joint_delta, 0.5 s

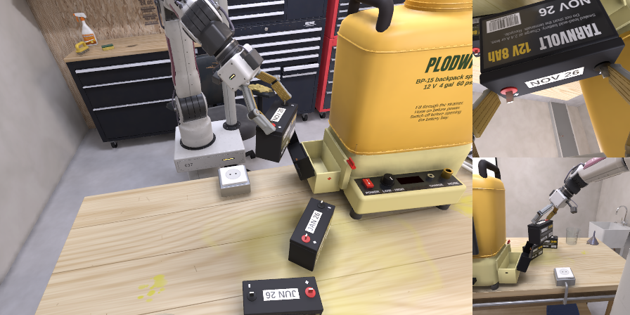R joints -12 3 95 -144 -59 123, 487 247 308, 29 58 -76, -85 52 7, 138. Camera 1050 74 635, -78 7 -62, 15 99 -7

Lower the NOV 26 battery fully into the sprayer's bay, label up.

R387599368533395405487
